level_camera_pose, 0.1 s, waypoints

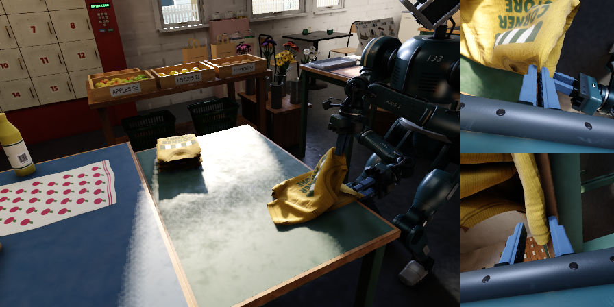R 378 610 809, -89 17 -41, 16 98 6, 33. L 323 476 860, -16 98 -7, 89 17 43, 5. Base. Camera 618, -3 47 88, 100 7 0
R595652452411517459516598506033 L581619465484598493589517543005 B500500500

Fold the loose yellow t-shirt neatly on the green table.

R595652452410516459515599506025 L581619465485599493589517543000
